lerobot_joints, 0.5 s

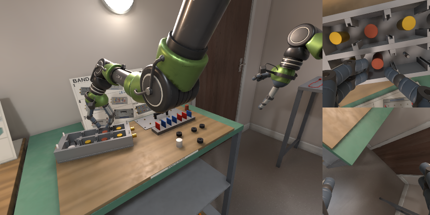R joints 5 -24 139 16 -108 25, 395 -221 186, 67 -7 -74, 63 -48 62, 126, tips 0 -75 146, 12 74 147, -12 74 147. L joints 17 24 73 -31 -73 -126, 610 437 94, -2 -3 -100, 37 93 -3, 24, tips 0 21 146, 12 -20 146, -12 -20 146. Torso joints 783. Base. Camera -43 417 404, 86 -34 -38, -39 -92 -6
{"right_j1.pos": 5.2, "right_j2.pos": -24.4, "right_j3.pos": 138.6, "right_j4.pos": 16.1, "right_j5.pos": -108.1, "right_j6.pos": 25.0, "right_grip.pos": 100, "right_thumb_x.pos": 0.0, "right_thumb_y.pos": -74.8, "right_thumb_z.pos": 145.6, "right_index_x.pos": 11.5, "right_index_y.pos": 73.7, "right_index_z.pos": 146.7, "right_middle_x.pos": -11.5, "right_middle_y.pos": 73.7, "right_middle_z.pos": 146.7, "left_j1.pos": 17.1, "left_j2.pos": 23.7, "left_j3.pos": 73.2, "left_j4.pos": -30.6, "left_j5.pos": -73.5, "left_j6.pos": -126.1, "left_grip.pos": 19, "left_thumb_x.pos": 0.0, "left_thumb_y.pos": 21.1, "left_thumb_z.pos": 145.5, "left_index_x.pos": 11.5, "left_index_y.pos": -20.3, "left_index_z.pos": 146.4, "left_middle_x.pos": -11.5, "left_middle_y.pos": -20.2, "left_middle_z.pos": 146.4, "t1.pos": 783.1, "forward.pos": 0.0, "left.pos": 0.0, "turn_left.pos": 0.0}

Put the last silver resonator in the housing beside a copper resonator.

{"right_j1.pos": 5.2, "right_j2.pos": -24.4, "right_j3.pos": 138.6, "right_j4.pos": 16.1, "right_j5.pos": -108.1, "right_j6.pos": 25.0, "right_grip.pos": 100, "right_thumb_x.pos": 0.0, "right_thumb_y.pos": -74.8, "right_thumb_z.pos": 145.6, "right_index_x.pos": 11.5, "right_index_y.pos": 73.6, "right_index_z.pos": 146.8, "right_middle_x.pos": -11.5, "right_middle_y.pos": 73.6, "right_middle_z.pos": 146.8, "left_j1.pos": 8.4, "left_j2.pos": 11.3, "left_j3.pos": 95.0, "left_j4.pos": -33.7, "left_j5.pos": -86.3, "left_j6.pos": -122.6, "left_grip.pos": 19, "left_thumb_x.pos": 0.0, "left_thumb_y.pos": 21.0, "left_thumb_z.pos": 145.5, "left_index_x.pos": 11.5, "left_index_y.pos": -20.5, "left_index_z.pos": 146.3, "left_middle_x.pos": -11.5, "left_middle_y.pos": -19.6, "left_middle_z.pos": 146.4, "t1.pos": 783.1, "forward.pos": 0.0, "left.pos": 0.2, "turn_left.pos": 0.0}
